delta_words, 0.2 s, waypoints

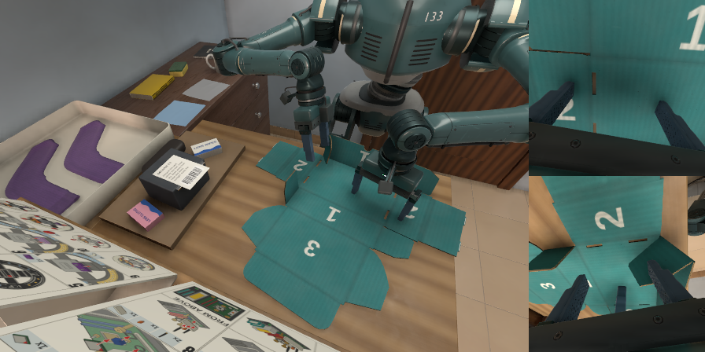R 115 448 515, 16 94 -31, 55 17 81, 80. L 247 511 386, -1 100 -1, -72 0 70, 110. Base. Camera 526, -4 73 69, 100 5 0

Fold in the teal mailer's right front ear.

R right 30 down 11 near 5 tipright 1 close 1 L right 3 down 22 near 1 tipnear 1 tipright 2 open 1 B500500500
